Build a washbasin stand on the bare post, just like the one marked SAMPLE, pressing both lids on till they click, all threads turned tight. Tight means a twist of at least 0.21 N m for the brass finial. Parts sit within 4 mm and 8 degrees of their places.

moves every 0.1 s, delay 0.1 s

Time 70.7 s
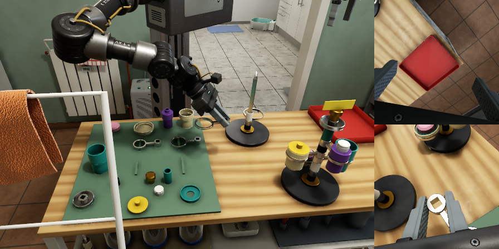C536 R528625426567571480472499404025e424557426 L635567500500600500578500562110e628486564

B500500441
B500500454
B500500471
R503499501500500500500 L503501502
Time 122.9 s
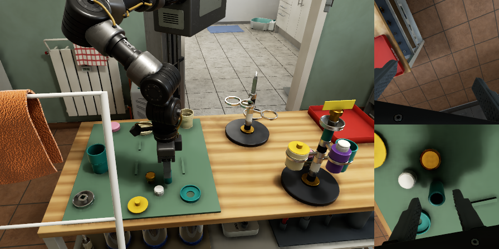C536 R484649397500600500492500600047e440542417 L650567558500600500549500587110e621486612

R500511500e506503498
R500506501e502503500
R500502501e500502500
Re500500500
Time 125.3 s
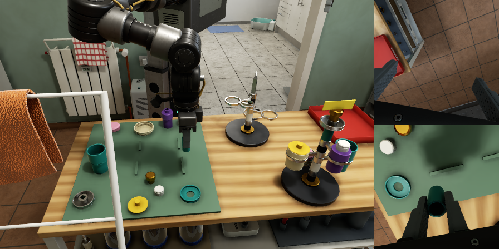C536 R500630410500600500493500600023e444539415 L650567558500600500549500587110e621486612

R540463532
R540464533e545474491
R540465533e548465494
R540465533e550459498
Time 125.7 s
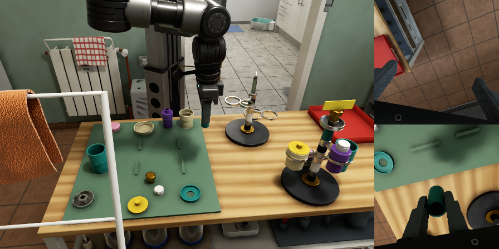C536 R515615422500600500493500600023e459532411 L650567558500600500549500587110e621486612

R540465533e551460502
R540466534e551458507
R541467534e552458512
R541469534
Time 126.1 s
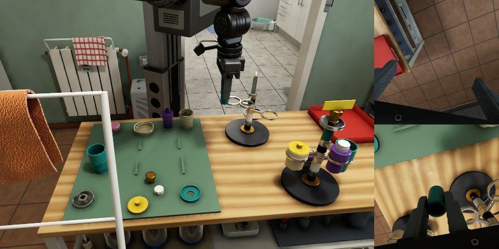C536 R531602435500600500493500600023e478517411 L650567558500600500549500587110e621486612

R543470534500500500500
R542472534
R543474534
R541478534
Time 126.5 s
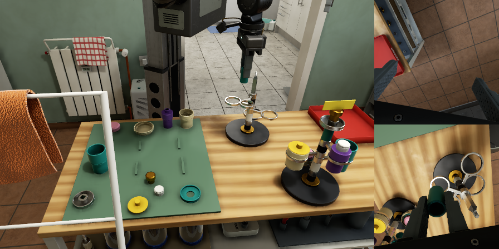C536 R547591447499600499493501600023e498503417 L650567558500600500549500587110e621486612

R537486531e540483522
R531494526
R521504517
R513510510
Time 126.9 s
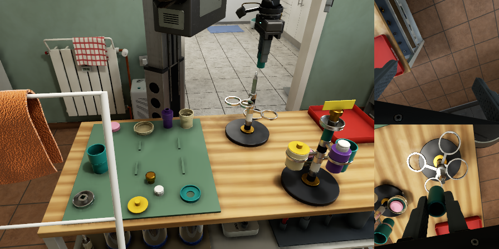C536 R561584459499600499493501600023e514497426 L650567558500600500549500587110e621486612

R505509503
R501504501
hold
hold
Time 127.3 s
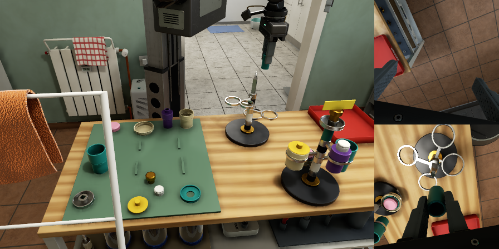C536 R565587462500600500493500600023e518498427 L650567558500600500549500587110e621486612

hold
hold
R493500499
R486501498
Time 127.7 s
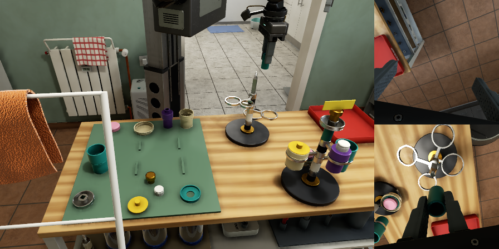C536 R564587462500600500493500600023e518498427 L650567558500600500549500587110e621486612

R482503498
R484506498501500500500
R490510499
R496515500
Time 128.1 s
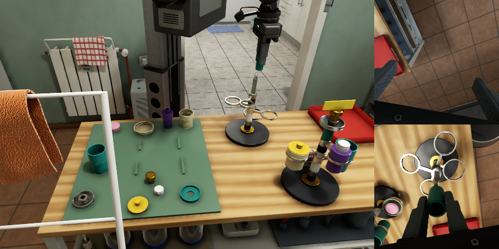C536 R559588461500600500493500600023e514499425 L650567558500600500549500587110e621486612

R500518500
R500520500
R500520500
R499521501e507511499
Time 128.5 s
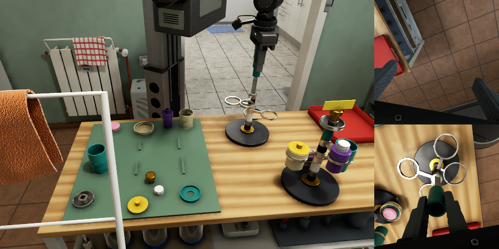C536 R558595461500600501493499600023e516504423 L650567558500600500549500587110e621486612

R500524501
R500526500
R500524500
R500519500
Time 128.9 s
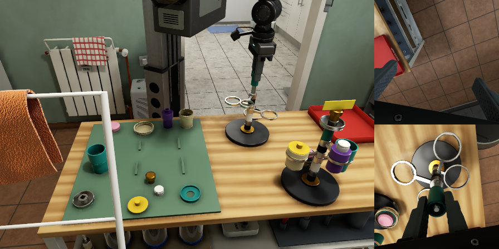C536 R558604461500600501493499600023e519509422 L650567558500600500549500587110e621486612

R500514500
R500511500
hold
hold
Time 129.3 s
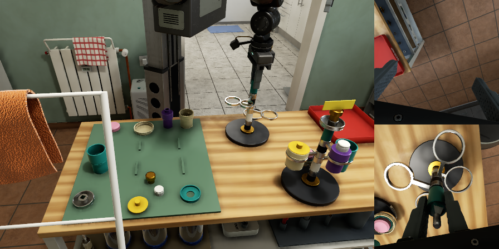C536 R558610461500600501493499600023e520514422 L650567558500600500549500587110e621486612

R500501500
hold
hold
R500501500500500500512
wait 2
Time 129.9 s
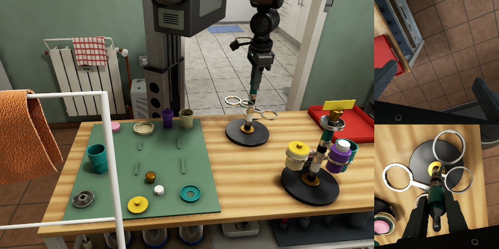C536 R558610461500600500493500600024e521514422 L650567558500600500549500587110e621486612

hold
hold
hold
R499494500
R500486500
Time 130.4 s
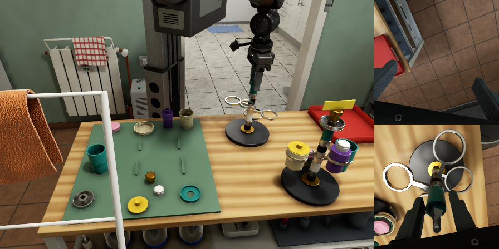C536 R558611461500600500493500600035e521514422 L650567558500600500549500587110e621486612

R501479500
R502477500500501500500
R507482498500502500500e498485504
R516490495500503500500
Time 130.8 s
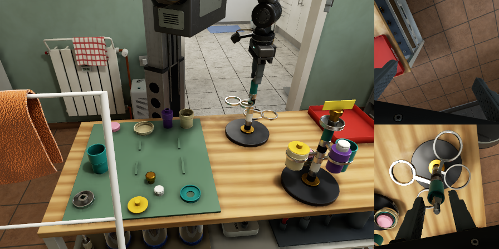C536 R558604461500600500493500600035e519510422 L650567558500600500549500587110e621486612

R524501490500503500484
R530510485500504500500
R532519478500505500500
R531527471500506500500
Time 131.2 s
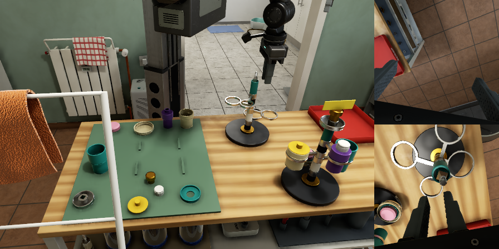C536 R568604457500600501498499600019e522509424 L650567558500600500549500587110e621486612

R526533466500507500500
R519535464499507499500e507522498
R513534468499506499500
R508533473499505499500
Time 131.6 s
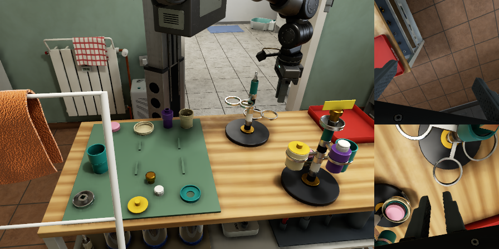C536 R577615446499600501506499600019e527518424 L650567558500600500549500587110e621486612

R504528481500504500500
R501523488500503499500
R500515494500502499500
R499508497
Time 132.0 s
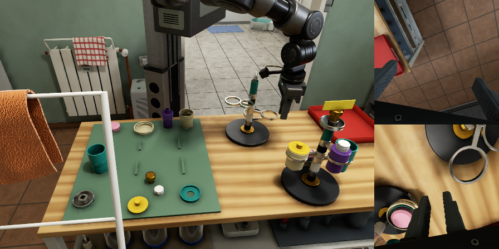C536 R579627438500600501512499599019e528526423 L650567558500600500549500587110e621486612

hold
hold
hold
B500500497
B500500487
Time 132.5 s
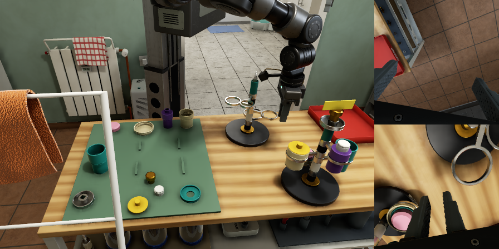C536 R579628437500600501512499599019e528527423 L650567558500600500549500587110e621486612

B500500472
R498500499 L499499498 B500500457
R497500498500501500500 B500500444
L498499496 B500500434
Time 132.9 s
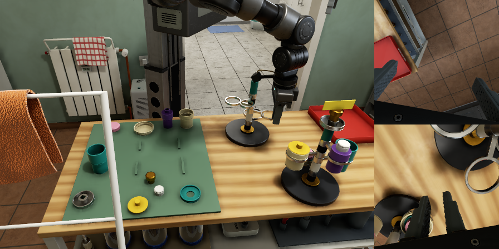C536 R570627432500600500519500598019e517527421 L649567547500600500555500584110e624486603

B500500427
R499500500 B500500424
B500500424
B500500426
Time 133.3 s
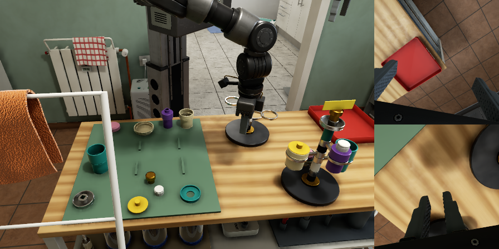C536 R540628419500600500539499592019e487527419 L641567516500600500570500571110e628486576

B500500431
B500500441
B500500451
R502499501 B500500465
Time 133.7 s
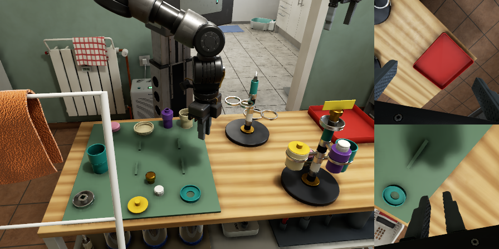C536 R509628413500600500557499582019e457527424 L628567488500600500583500556110e627486550

L502500502 B500500480
R503499501
L503500503
hold
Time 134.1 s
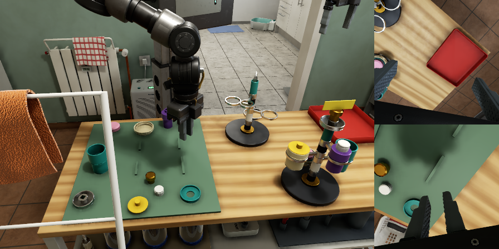C536 R499628413501600500562499578019e448527427 L622567479500600500587500550110e625486541

hold
R500500500500499500500
hold
R500500500
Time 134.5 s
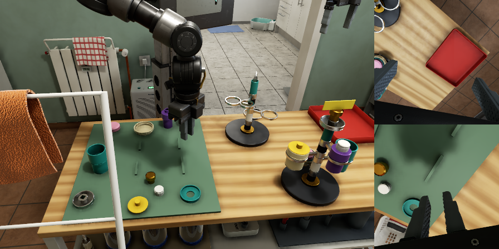C536 R499628413500600500562500578019e448527427 L623567480500600500587500550110e626486541

hold
hold
hold
hold
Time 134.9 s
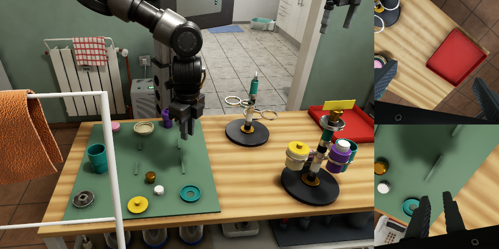C536 R499628413500600500561500579019e448527427 L623567480500600500587500550110e626486541

R500505490
R501510480500501500500
R502518468
R504522462500502500500
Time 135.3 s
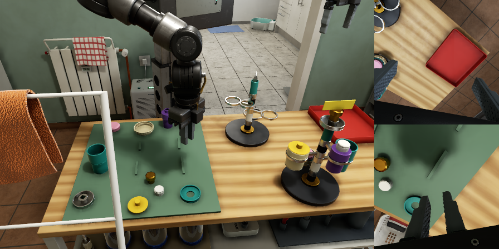C536 R500630408500600501562499578019e449529427 L622567480500600500587500550110e626486541

R503528456e523531499
R504531455499502500500
R503532460499502500500
R503529467499502500500
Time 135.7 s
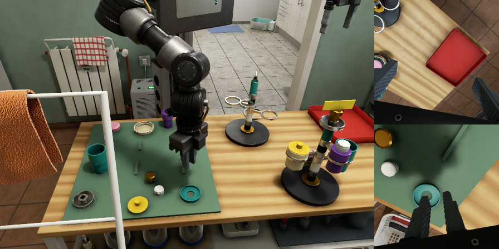C536 R501639394500600501563499577019e458539427 L623567480500600500587500550110e626486541

R502525478499502500500
R501520486
R500512494
hold
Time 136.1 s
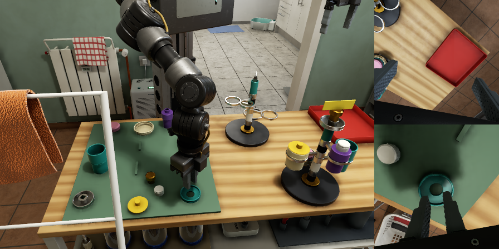C536 R502650384500600501565499576019e469550429 L623567480500600500587500550110e626486541

R500501500
hold
hold
R501508500
R501515500
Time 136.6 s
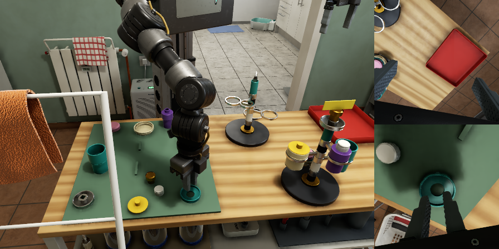C536 R501651384500600500565500576019e470551430 L623567480500600500587500550110e626486541

R501520501
R501518500
R501515500
R500509500500500500517
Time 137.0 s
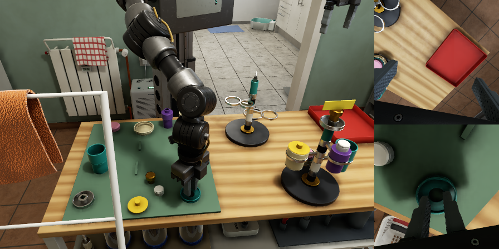C536 R502657384500600500565500576019e473557431 L623567480500600500587500550110e626486541

R500504500
R500501500
hold
hold
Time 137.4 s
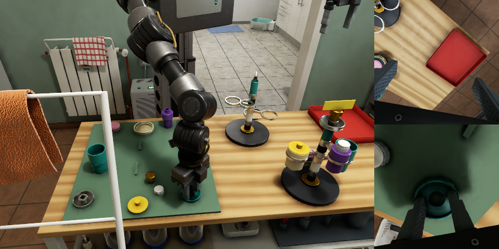C536 R502659384500600500565500576033e475560432 L623567480500600500587500550110e626486541

hold
R500492501
R498484502
R494480508
R489484518
R484487529
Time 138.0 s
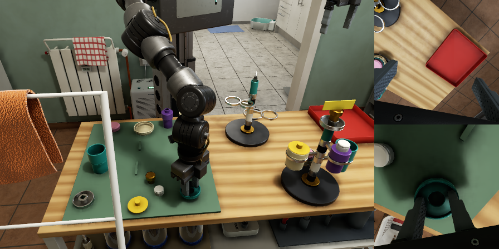C536 R501655385500600500565500576033e470555430 L623567480500600500587500550110e626486541

R479489537
R475490544
R473492549
R471494552
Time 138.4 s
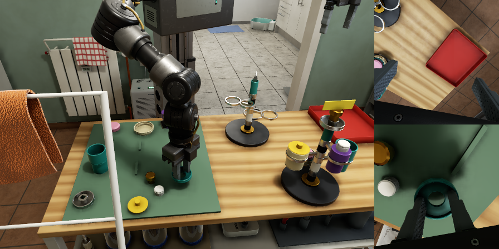C536 R494651397500600500565500576033e451548426 L623567480500600500587500550110e626486541

R471496553
R471497552e462495504
R471498552
R470499552
